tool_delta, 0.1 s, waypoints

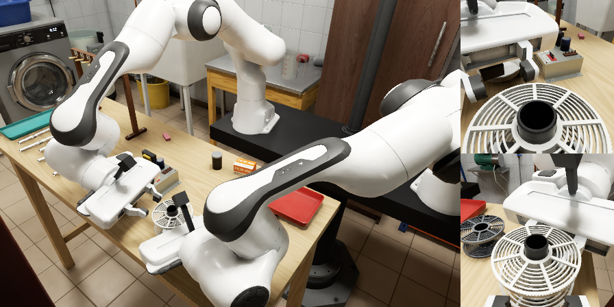R -185 520 521, 88 26 -40, -41 0 -91, 40. L -118 540 482, -54 26 81, 83 0 55, 32. Camera 614, 0 58 81, 100 0 0

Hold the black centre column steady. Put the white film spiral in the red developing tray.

R477499515500502500500 L535500491500499500492
